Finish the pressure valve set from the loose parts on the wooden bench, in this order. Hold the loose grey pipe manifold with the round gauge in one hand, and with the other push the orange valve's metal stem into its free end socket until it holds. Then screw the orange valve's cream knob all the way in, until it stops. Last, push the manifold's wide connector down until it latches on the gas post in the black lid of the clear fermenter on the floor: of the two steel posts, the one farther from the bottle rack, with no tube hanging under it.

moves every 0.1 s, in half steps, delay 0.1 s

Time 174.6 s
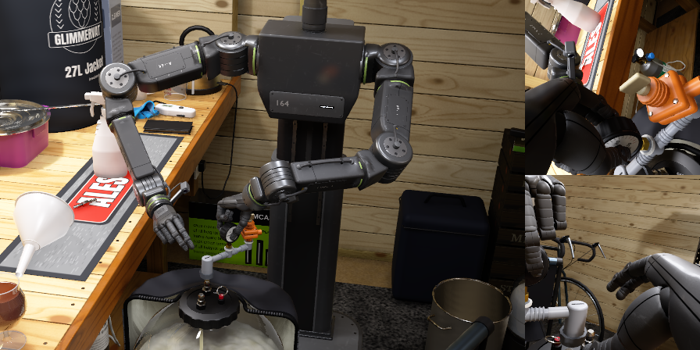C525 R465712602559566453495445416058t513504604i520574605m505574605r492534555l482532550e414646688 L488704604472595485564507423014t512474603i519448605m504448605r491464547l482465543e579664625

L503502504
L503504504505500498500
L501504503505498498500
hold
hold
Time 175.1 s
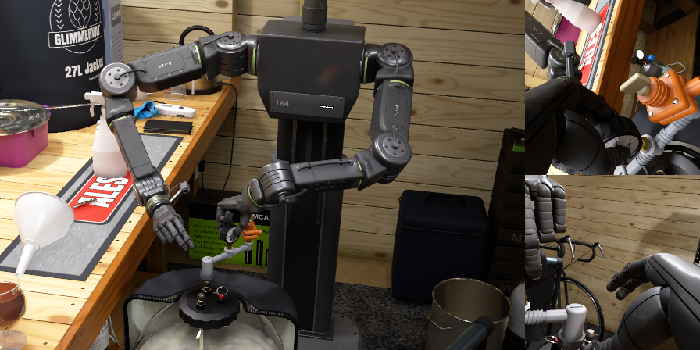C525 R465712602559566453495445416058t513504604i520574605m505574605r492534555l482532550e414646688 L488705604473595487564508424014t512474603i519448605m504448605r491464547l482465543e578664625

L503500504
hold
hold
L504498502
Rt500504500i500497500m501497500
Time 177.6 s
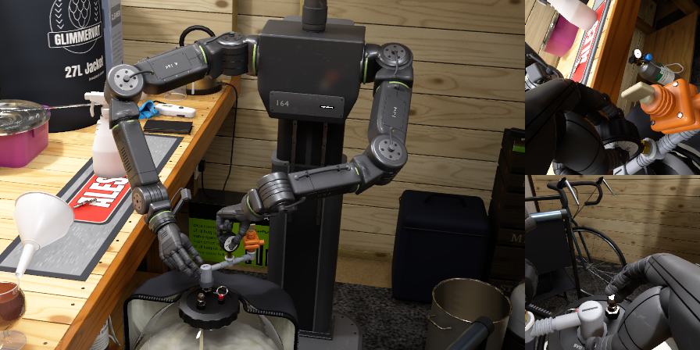C525 R470722596567572486492488401046t513510604i520568605m506569605r492534556l482532550e420642672 L488711604473596488564509424013t510475604i524451604m505447605r491464547l482465543e576666627

Lt508463480
hold
hold
hold
R505500503 Lt509463479i493518491m499520488
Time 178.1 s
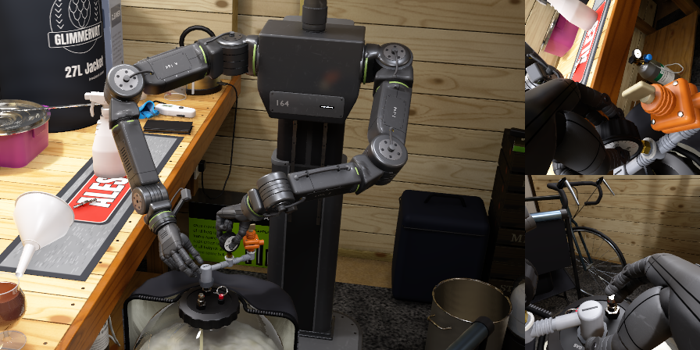C525 R470722596567572486492488401046t513510604i520568605m506569605r492534556l482532550e420642672 L488711604473596488564509424013t510475604i524451604m505448605r491464547l482465543e576666627

R508502502
R511506501
R513510500 Lt507463480i499519491m498518490
R517514498
R522518498 Lt502463480m498516492
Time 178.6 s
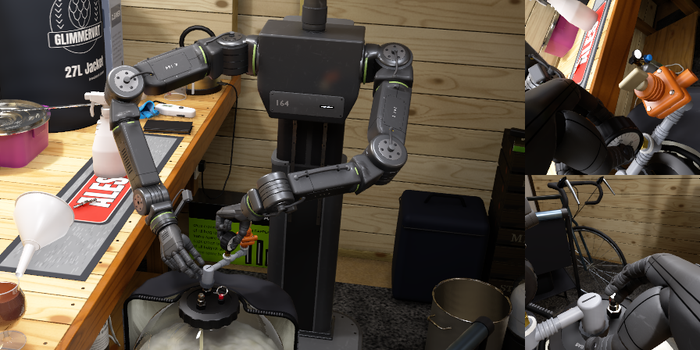C525 R471723596568572486492488401046t513510604i520568605m506569605r492534556l482532550e421643672 L487710604473596488564509423013t516475604i516448604m506450603r491464547l482465543e576666627

R522518498
R520516497
R516512499
R512508499
hold
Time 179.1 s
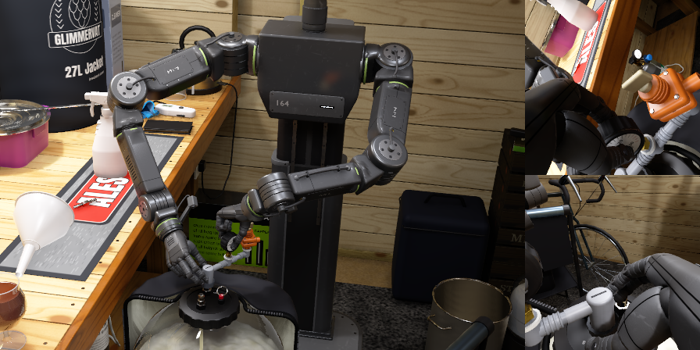C525 R474727595567572486492488401046t513510604i520568605m506569605r492534556l482532550e422646671 L488711604473596488564509424014t515475604i518449604m508449604r491464547l482465543e576666627

hold
hold
hold
Rt500506500i500495500m500495500
hold
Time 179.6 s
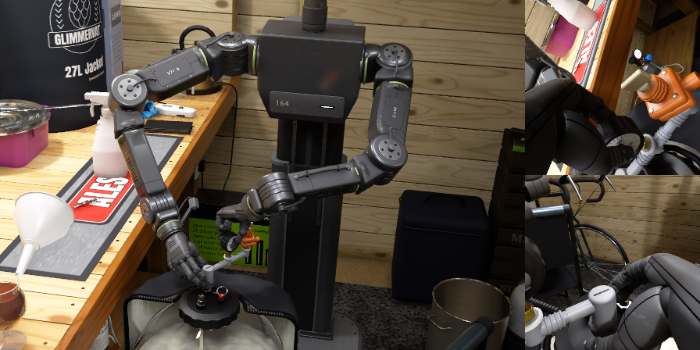C525 R475727595567572486492488401046t513510604i520568605m506569605r492534556l482532550e423647670 L488711604473596488564509424014t515475604i517449604m508449604r491464547l482465543e576666627

Ri500495500 Lt502463480
Rt500504500i500495500m500495500
Rt500503500i500495500m500495500
Rt500503500i500495500m500495500
Rt500503500i500495500m500495500
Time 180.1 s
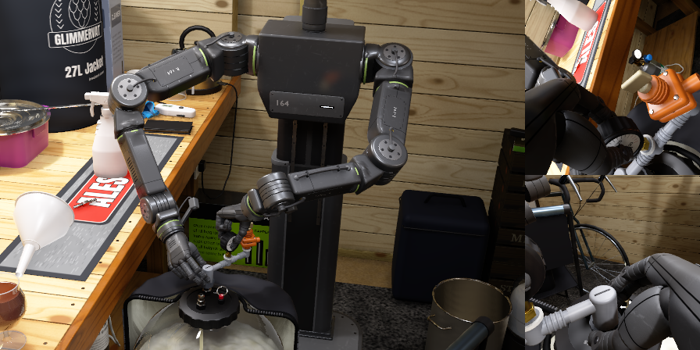C525 R475727595567572486492488401032t513517604i520561605m506562605r492534556l482532550e423647670 L488711604473596488564509424014t514475604i517449604m508449604r491464547l482465543e576666627

Rt500504500i500501500m500495500
Ri500501500m500495500
Rt499504500m500495500 Lt502464480m496518490
Rt499504500m499500500
Rt499500500i500499500m500499500
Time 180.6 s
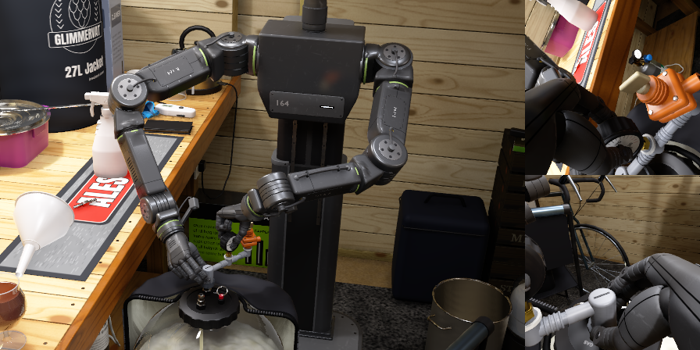C525 R475727595567572486492488401025t513521604i520560605m506555605r492534556l482532550e423647670 L488711604473596488564509424014t514475604i517449604m508449604r491464547l482465543e576666627

Rt502517495i499490498m499491496r500500498l501501499
Rt504533485i498482494m499482491l501500498
Rt507544472i497475490m499476486r500500497
Rt507543472i497476490m499476486l501500498
Rt508543472i498475489m500475486r500500498l501500498
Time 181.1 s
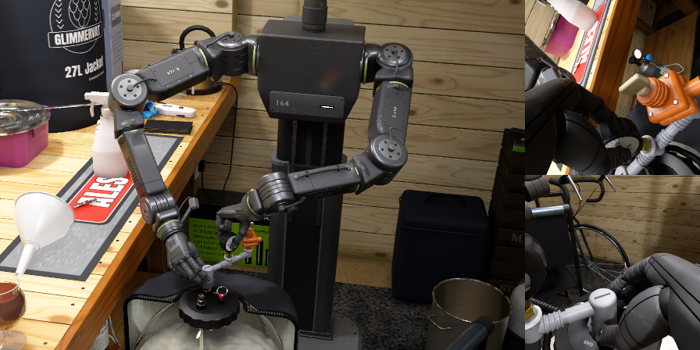C525 R475727595567572486492488401018t512525603i518557605m504554605r492534553l483533548e423647670 L488711604473596488564509424014t512475604i517449604m508449604r491464547l482465543e576666627

Rt509545468i500473488m500472484r500500498
Rm499472483r500500498l500500498
Ri501473488r500500498l500500498
Rr500500498
hold
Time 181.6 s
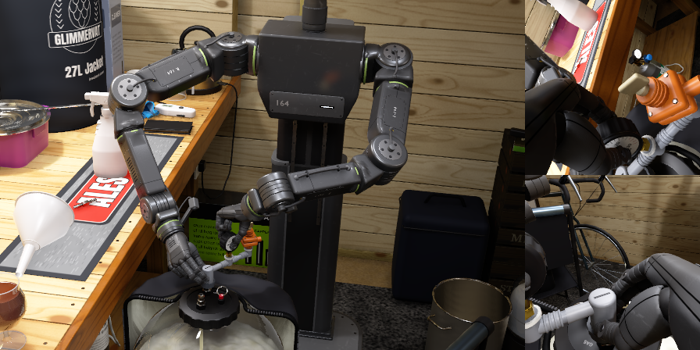C525 R475727595567572486492488401018t512526604i518557605m505554606r492533551l483533546e423647670 L488710604473596488564509424014t512475604i517449604m508449604r491464547l482465543e576666627

Rr500500498l500501498 Lt505463480m496519489
hold
hold
hold
R503498504m498472482r500501499l500501499
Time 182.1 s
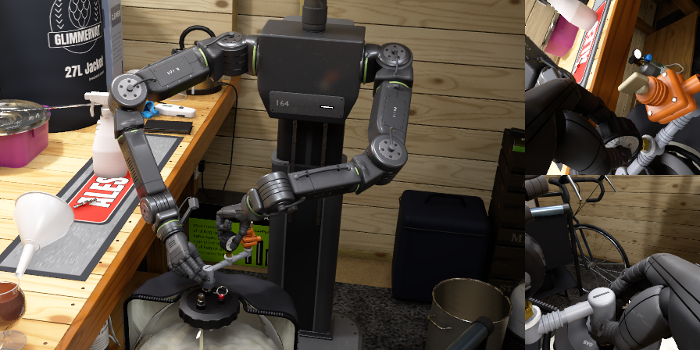C525 R475727595567572486492488401017t513526603i519557605m506555606r492533549l482534543e423647670 L488710604473596488564509424014t513475604i517449604m507449604r491464547l482465543e576666627

R502498505
R500500504 L501500503
R500502504 L501502503
R501504503r499501500
R503506504 L502502501
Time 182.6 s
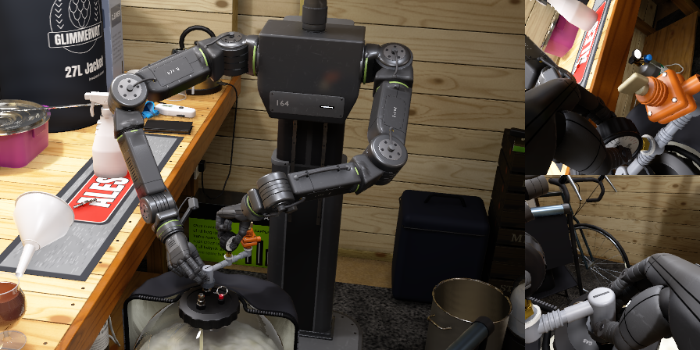C525 R474728595567573486492488401017t513526603i519557605m505554606r492534548l482535543e423647670 L487711604473596488564509424014t513475604i517449604m507449604r491464547l482465543e576666627

R505506503
R505508503 L504500502
R506506501t507544469r500501499
R505508503
hold
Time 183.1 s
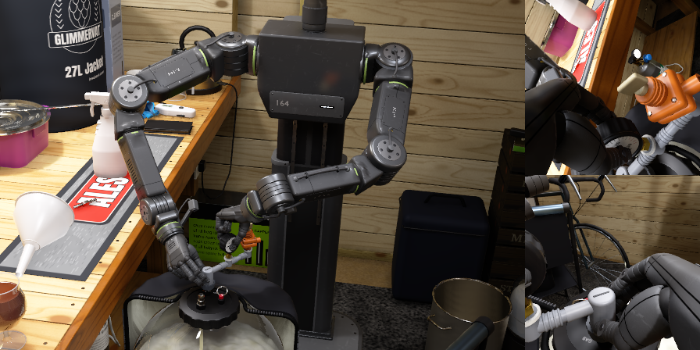C525 R475729595567572486492488401017t513526603i519557605m505554606r491535547l482535543e423648670 L487711604473596488564509424014t513475604i517449604m507449604r491464547l482465543e576666627

R505506503
hold
hold
R505506503
R507508504 L502496501
R507510504
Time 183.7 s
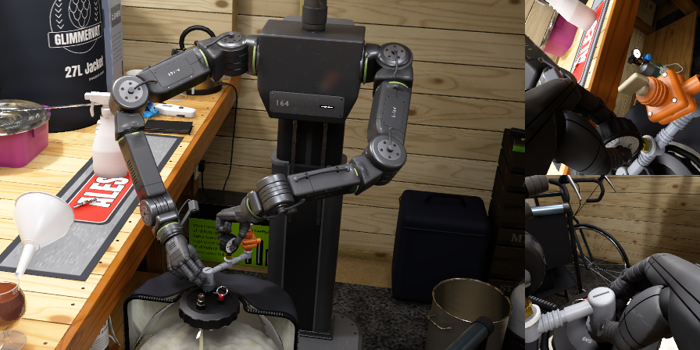C525 R475729595568572485492487401017t513526603i519557605m505554605r492536547l482535543e423648670 L488712604473596488564509424014t513475604i517449604m507449604r491464547l482465543e576666627

R507512504 L502498501
R507514504 L502498501
R510516503 L502498501
R510516503 L502498501
R510516503
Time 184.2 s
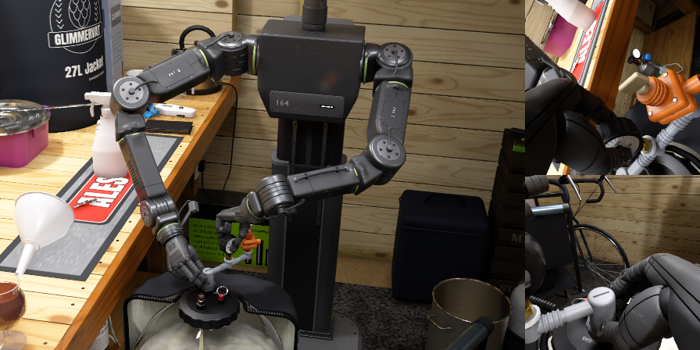C525 R475729594568572485492487401017t513526603i519557605m506554605r492536547l482535543e424649670 L487712604473596488564508423014t513475604i517449604m507449604r491464547l482465543e575666627

Rt508545467m498473484
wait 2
R510516503 L502498501t501479492i501510496m498510495
Lt500501500i500501500m500501500
L504496502i499499500m500499500
L504492502t500501500i499498500m501498500
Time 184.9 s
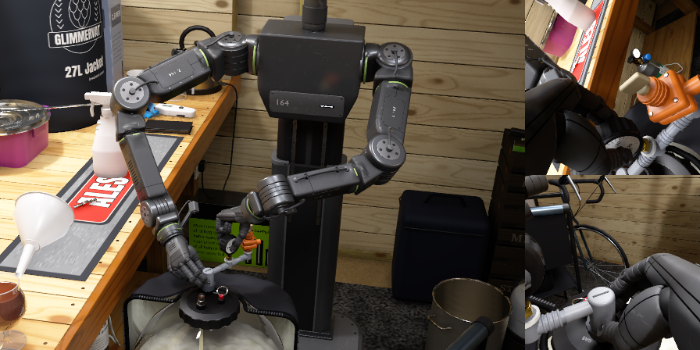C525 R475730594567572485492487401017t513526603i519557605m506554605r492536547l482535543e424649669 L487712605473596488564508424017t513477604i518448605m506448605r491464547l482465543e575666627

L508482502t500500499i499498500m500498500
L510472503t500501500i499497500m501497500e515486490
L515456506t500507499i500491500m500491500r500500502l500501502
L519444508t500512500i502487501m500488500r500501503
L521432507t500509500i502490500r500502506l501502505e532466478
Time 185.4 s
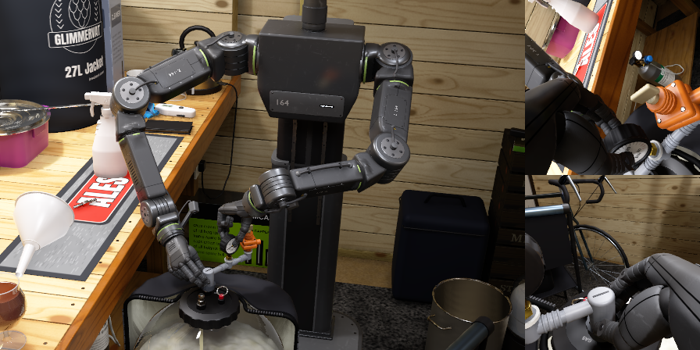C525 R475730594568572485492487401017t513526603i519557605m506554605r492536547l482535543e424649669 L489707606473596488564508424033t513484604i517439605m506439605r491465549l481466544e579664625

L523428508i502495500m499494500l500500503e534456475
L523428508t500500501r500500503l500500503e533456477
L521434507i501499500r500500503l500500501e530462482
L517446507l500500501
L514460503
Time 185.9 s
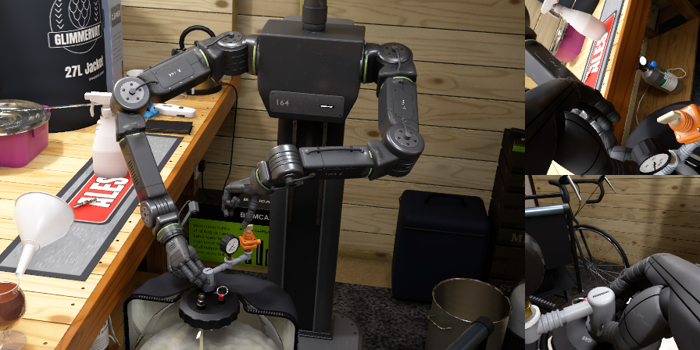C525 R475730594568572485492487401017t513526603i519557605m506554605r492536547l482535543e424649669 L492695607473596488564508424042t513489605i519434605m505433605r491466554l481466548e584658622

Ll501500501
hold
hold
L503498499
Ll500501501
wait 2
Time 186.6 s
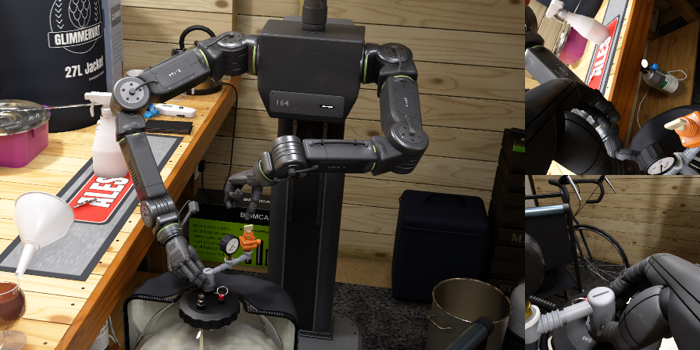C525 R475730594567572485492487401017t513526603i519557605m506554605r492536547l482535543e424649669 L494691608473596488564509424042t513488605i520434605m505433605r491466555l482467550e586656621

hold
L502500496
hold
hold
hold
L501500498
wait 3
R510514503
R508512502
R507508504
R507506504
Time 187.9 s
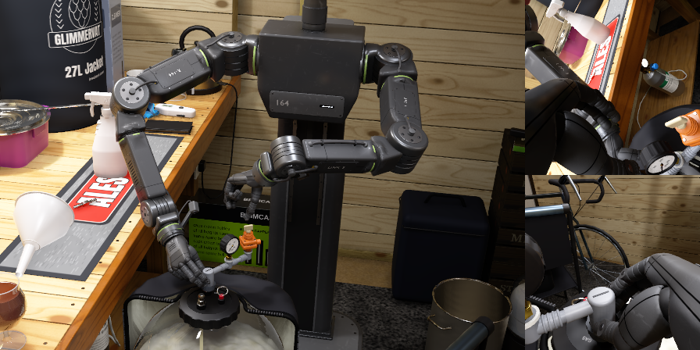C525 R475730594567572485492487401017t513526603i519557605m506554605r492536547l482535543e424649669 L493691607473596488564509424042t513488605i520434605m505433605r491466555l482467550e586656621

R505502503
R505498503
hold
R504496502 L504500502
hold
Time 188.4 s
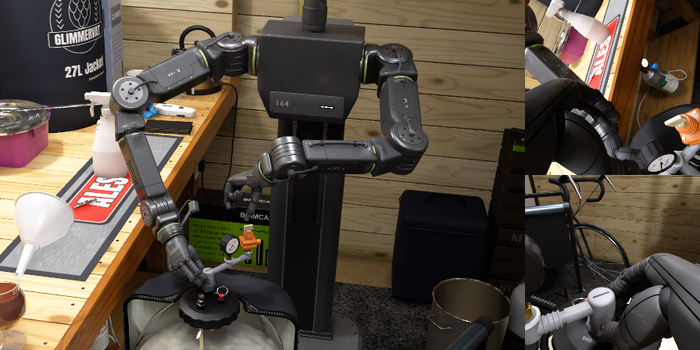C525 R475729594567572485492488401017t512526603i519557605m506554605r492536547l482535543e423648670 L493691607473596488564509424042t513488605i520434605m505433605r491466555l482467550e586656621

hold
hold
hold
R504496502
R503494504
hold
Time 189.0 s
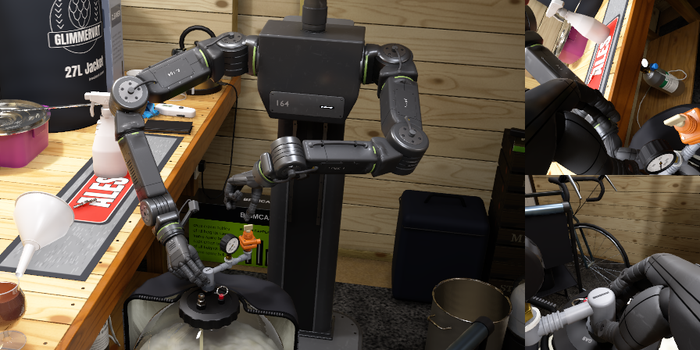C525 R475729594567573486492488401017t512526603i519557605m505554606r492536547l482535543e423648670 L493691607473596488564509424042t513488605i520434605m505433605r491466555l482467550e586656621

Rt508543470i497474488m498474484r500501500
Rt507538477i498478491m499477487r500501499l500501500
hold
Rt507535481i497481493m498480489
hold
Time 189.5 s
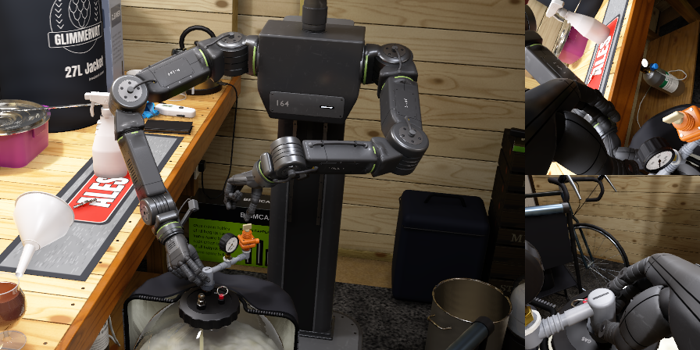C525 R474729595567573486492488401017t511526603i521557605m505554605r492537546l482536542e423648670 L493691607473596488564509424042t513488605i520434605m505433605r491466555l482467550e586656621

hold
Rt507541474i495477490m494476486 L501506503498498499500
Rt508544469i495475488m493473484 L498516504496496500500
Rt509545467i496474488 L493532505492494498500
Ri500473488 L487546507488490498500
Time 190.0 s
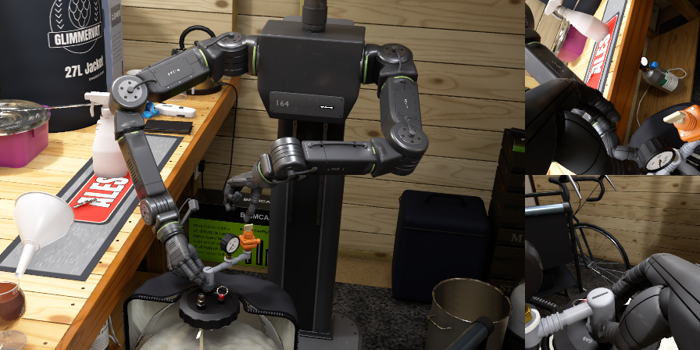C525 R475729595567573486492488401017t512526603i517557605m506555605r492537546l482536542e423648670 L493692607474596487565508424042t513488605i520434605m505433605r491466555l482467550e586656621

L483560507486488497500
L483566507484488496500
L484568505486490497500
L484564501489492499500
L488556498494494499500
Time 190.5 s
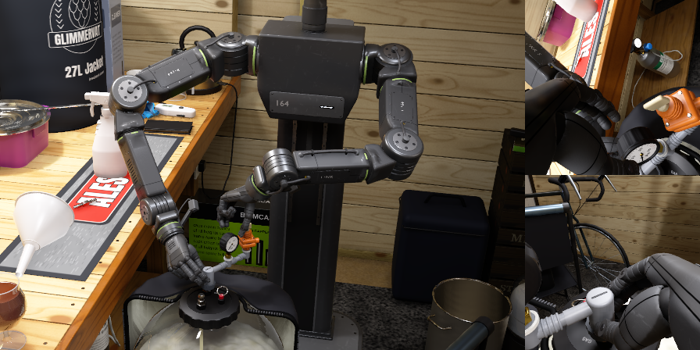C525 R475729595567572486492488401017t512526603i520556605m507555605r492537546l482536542e423648670 L489705607477595477570499429042t513488605i520434605m505433605r491466555l482467550e584661623

L491546495
L496530495
L497520496
L501510498
hold
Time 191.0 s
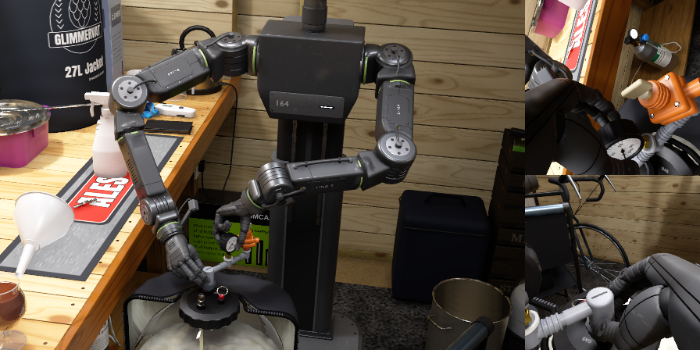C525 R475729595567572486492488401017t512526603i520556605m507555605r492537546l482536542e423648670 L488712606478594475571498430042t513488605i520434605m505433605r491466555l482467550e581664625

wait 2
Lt500495499i500504500m500504500
hold
Rt510544467i496473487m497472483 Li500504500m500505500
Lt500496500i500504500m500504500
Li500504500m500504500
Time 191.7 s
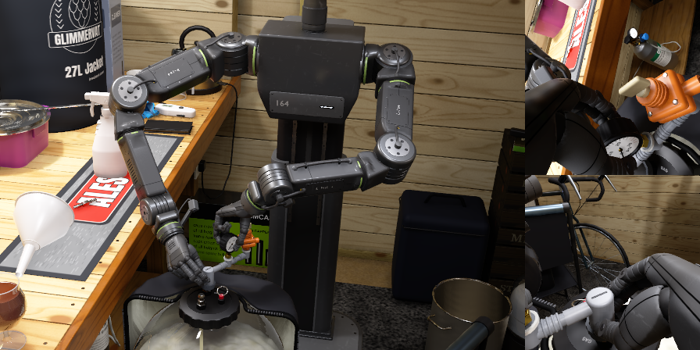C525 R475729595567572486492488401017t512526603i520556605m506554605r492537546l482536542e423648670 L488712606478594475571498430034t513484604i520437605m505438605r491466555l482467550e581664625

Lt500497500i500504500m500504500
Rt510540474i497476490m498476486 Lt500497500i500504500m500504500
Rt509535481i497480492m498479489 Lt500497500i500504500m500504500
Rt509534481 Lt500497500i500504500m500504500
Rt509538477i498477491m498477488 Lt499502500i500504500m500504500
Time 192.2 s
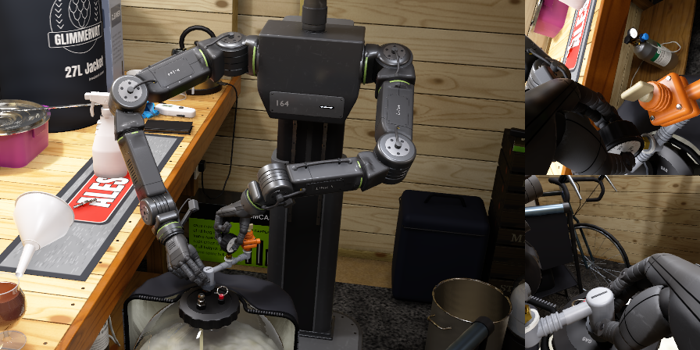C525 R475729595567573486492488401017t513526603i519557605m506554605r492537546l482536542e423648670 L488712606478594475571498430024t513480604i520444605m505444605r491466555l482467550e581664625

Rt509542471i498475489m497475485 Li500504500m500504500
Rt509545466i497473487m497473483 Li500504500m500504500
Lt500501500i500504500m500504500
Rt509545467 Li500504500m500504500
Li500504500m500504500
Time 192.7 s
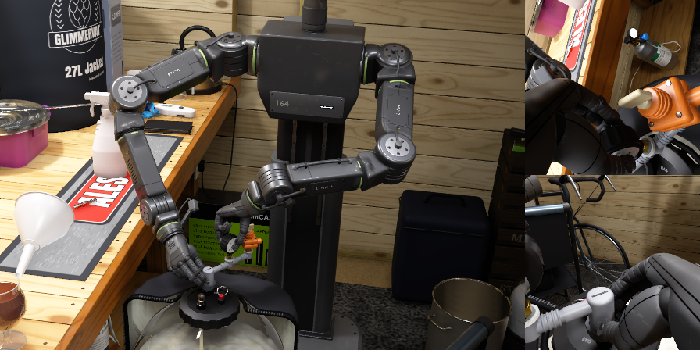C525 R475729595567572486492488401017t513526603i518557605m505554605r492537546l482536542e423648670 L488712606478594475571498430021t512483604i520449605m505450605r491466555l482467550e581664625

Li500504500m500505500
Li500504500m500499500
Li500505500m500499500
Lt500492499i500502499m500503498
Lt501481496i498506497m499509496r500500498l501500498
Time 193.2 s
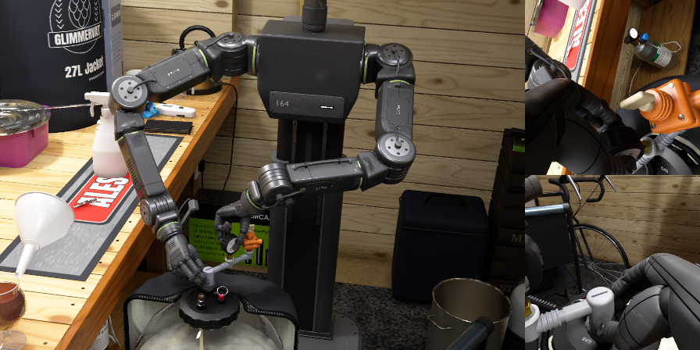C525 R475729595567572485492488401017t513526603i518557605m505554605r492537546l482536542e423648670 L488712606478594475571498430019t513484604i520454606m505451605r491466555l482467550e581664625

Lt502472492i497510495m499513494
Lt503472491i497512494m499513494r500500497
Lt503472490i498514494m499514493l501500498
Lr500500498
Lr500500498l500500498
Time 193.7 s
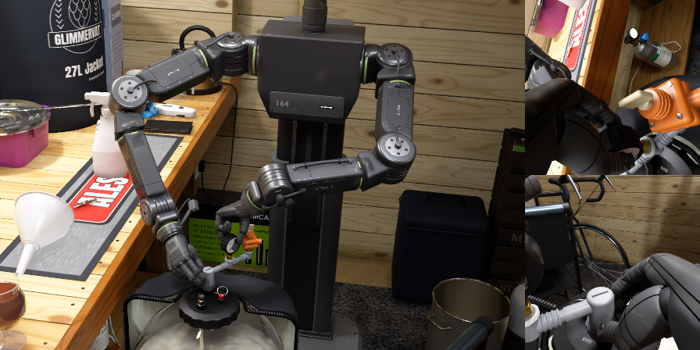C525 R475729595567572486492488401017t513526603i518557605m505554605r492537546l482536542e423648670 L488712606478594475571498430015t513480604i520454605m507453605r491466552l483467547e581664625

Lr500500498l500500498
hold
Lr500500498l500499498
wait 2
Lr500499498l500499499
L502496505
L503496506
hold
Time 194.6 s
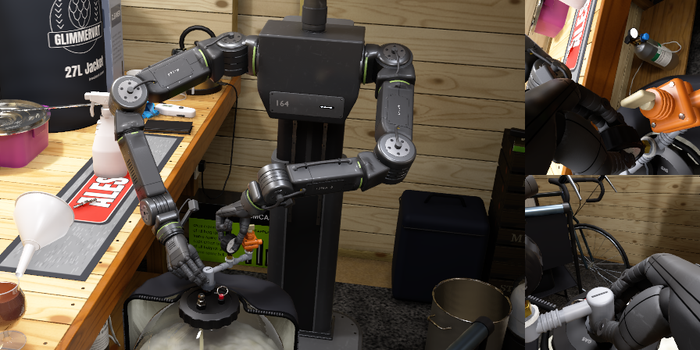C525 R475729595567572485492488401017t513526603i518557605m505554605r492537546l482536542e423648670 L488712606478594475571498430015t513480604i522454605m507453605r492466548l482466543e581664625

hold
hold
R504494502500500500500 L503494504498500499500
R504490502 L502490505
R503486504498500499500 L501484507496500498500
R501480503 L501480507496502500500t503472490r500499499l500499499
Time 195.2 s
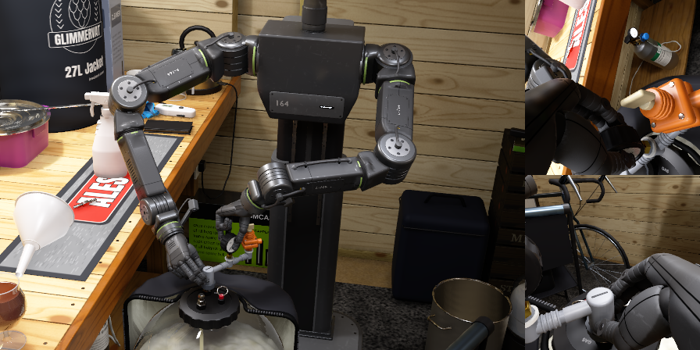C525 R475728595567572485492487401017t513526603i518556605m505554605r492537546l482536542e423648671 L487711606478594475571498430015t513481604i522454605m507453605r492466548l482466543e581664625

R501474503496500500500t508545467m498474484 L501474507
R501470503 L502470505496500498500e498480490
R503466504 L503464504498500499500e501476489
R503464504 L503462504
R501466503 L501464503
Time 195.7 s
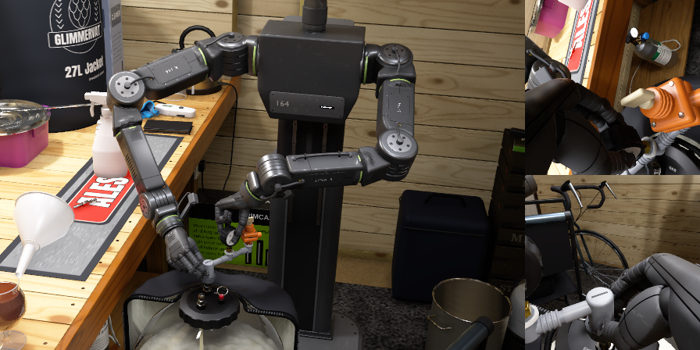C525 R474723595568572484492485401017t513526603i518556605m506554605r492537546l482536542e421646673 L487706607478594473571496430015t514480605i522454605m507453605r492465547l481465542e582660623

R502472501 L503472504
R504480502 L504480502
hold
L504494502
hold
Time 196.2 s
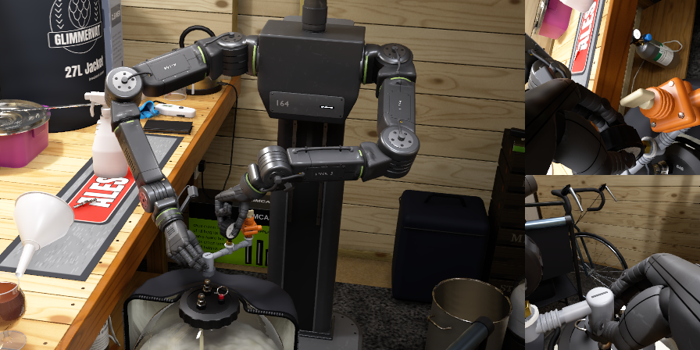C525 R474719595568572484492485401017t513526603i518556605m506554605r492537546l482536542e419644675 L487703607478594473571496430015t514480605i522454605m507453605r492465547l481465542e582659622

hold
R504502502 L503500504
R502506501502500501500 L502504501
R502510501 L502510501502500501500t504472490i495514494r500499500
R502514501504502500500 L503514499
R502514501 L503514499504500502500
R502512501 L503510499
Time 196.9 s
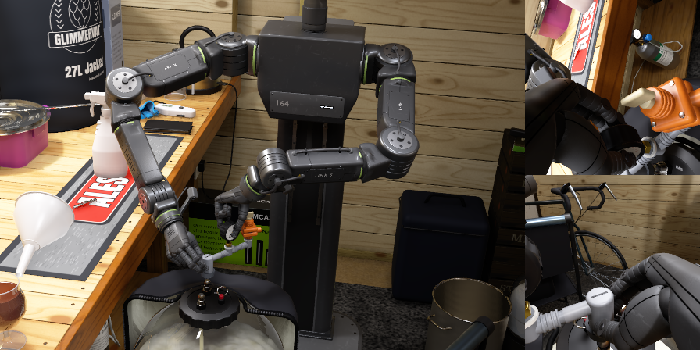C525 R474721595567572484492486401017t513526603i518556605m506554605r492537546l482536542e420645674 L487704606478594473571497430015t514481605i522454605m507453605r492464547l481465542e582659623

R502506501502500501500
hold
hold
Li494515493m497513494
L503498504
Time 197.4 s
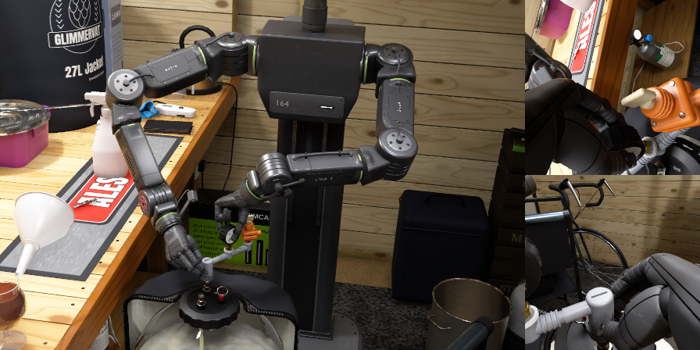C525 R474722594567573485492487401017t513526603i518556605m506554605r492537546l482536542e420645673 L487706606477594474571498430015t514481605i523454605m507453605r492464547l481465542e581660623

hold
Li495514493m503514493
hold
R504498505t507544468
R505498503
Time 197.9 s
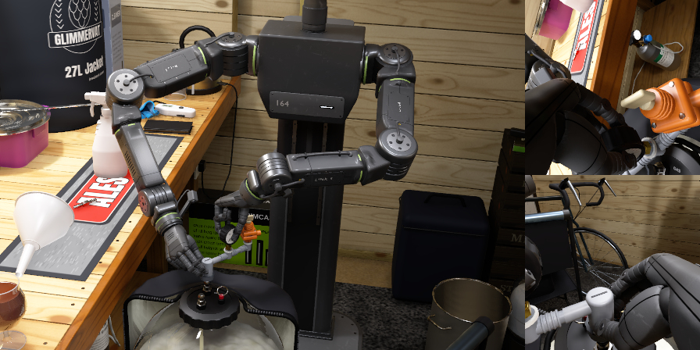C525 R474723594567573485492487401017t513526603i518556605m506554605r492537546l482536542e421645673 L487706606477594474571498430014t514482605i522455605m502454605r492464547l481465542e581660623

hold
Lt502470490i494514493
hold
hold
Li498513494m502514492
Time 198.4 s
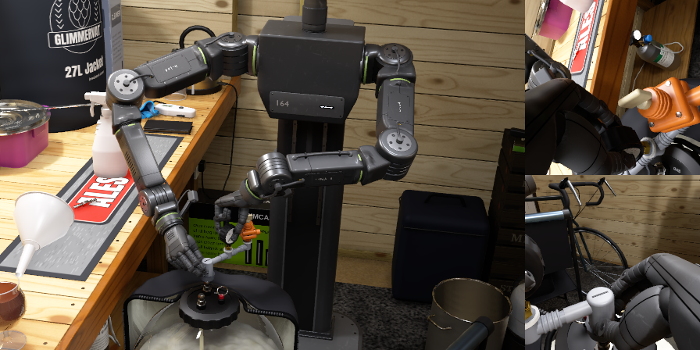C525 R474723594567573485492487401016t512527603i518557605m505554605r492537546l482536542e421645673 L487706606477594475571498430015t513481605i518454605m502454606r492464547l481465542e581660623

R503500504 L504500502
R503504504 L504504502
R503508504 L503508504t502471490i501512495m499512493
R503510504 L504510502
R504512505 L501512503
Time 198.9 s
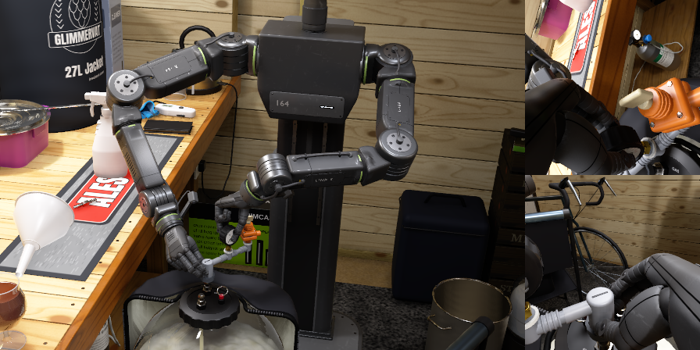C525 R474724594567573485492487401016t512527603i518557605m505554605r492537546l482536542e421646673 L487707606477594475571498430015t513480605i518454605m504453606r492464547l481465542e581661624

R503512504 L502512501i498514494m500514492
R503512504 L502510501
R504510502 L504510502
R504510502 L504510502t501472490i500513494m497511494
R504510502 L504510502
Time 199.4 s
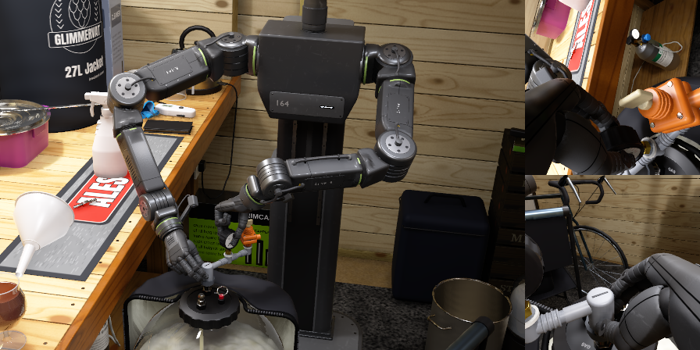C525 R474726595567573485492487401016t512527603i518557605m505554605r492537546l482536542e422647672 L487709606477594475571498430015t513481605i516454605m507453605r492464547l481465542e581662624

R503508504 L504508502
Lm499514493
hold
hold
L501498503
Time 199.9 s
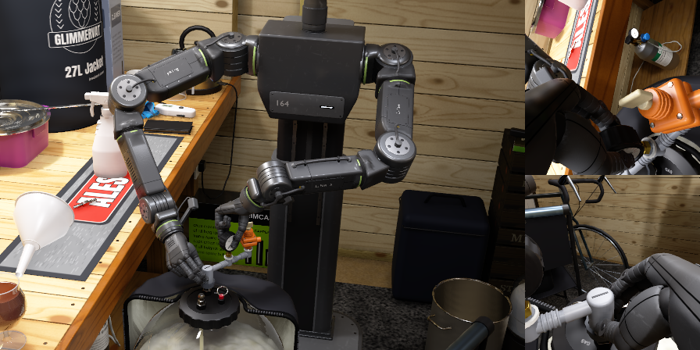C525 R474728595567573485492487401016t512527603i518556605m505554605r492537546l482536542e422648671 L487711606477594474571498430015t512480604i518454605m508453606r492464547l481465542e581663624

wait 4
R504498502 L504500502
R504500502
R504502502 L504502502
L504502502
R503502504
hold
